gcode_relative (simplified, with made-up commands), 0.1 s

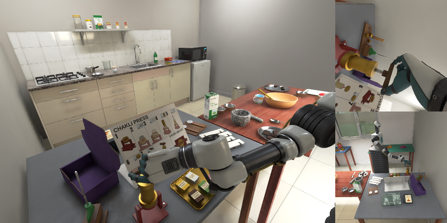R 706 -394 235, 33 -84 -42, 93 36 1, 57, tips 16 -3 125, 15 93 126, 6 45 63, -10 42 56, -22 42 51. Base. Camera 770 -4 594, -33 -85 -41, -93 38 -5

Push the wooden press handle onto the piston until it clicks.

G91 G1 X0.0 Y0.0 Z0.0 A0.0 B0.0 C0.0 S41.2
M100 (thumb) -1.4 -5.4 0.8
M100 (index) 0.0 4.5 1.0
M100 (ring) 0.5 1.5 -0.6
